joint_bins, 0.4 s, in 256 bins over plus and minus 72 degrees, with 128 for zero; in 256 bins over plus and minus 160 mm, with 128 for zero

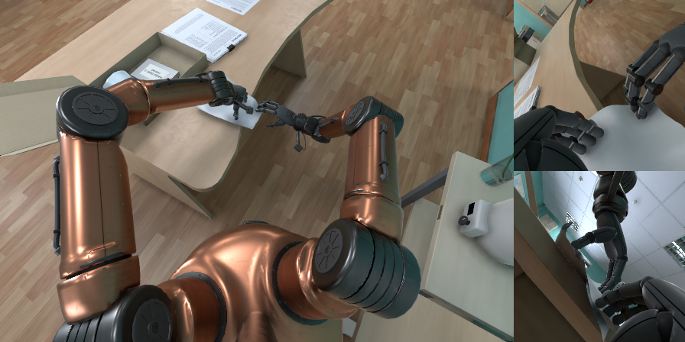R joints 35 82 2 65 -96 -78 22, 575 -189 707, 50 69 -53, 31 42 85, 66, tips 12 0 105, 18 79 105, 3 79 105, -10 80 102. L joints 1 75 35 78 -101 31 53, 592 -107 763, 1 -1 -100, -84 54 -2, 66, tips 12 0 104, 17 -79 105, 4 -80 105, -11 -79 102. Torso joints 33. Camera 40 -17 1401, 43 -12 -90, -26 -97 0

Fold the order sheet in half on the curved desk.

129 125 128 138 129 129 121 210 128 128 128 128 128 128 128 128 128 128 128 128 128 128 128 128 128 128 128 206 128 128 128 128 128 128 127 129 128 128 128 128 128
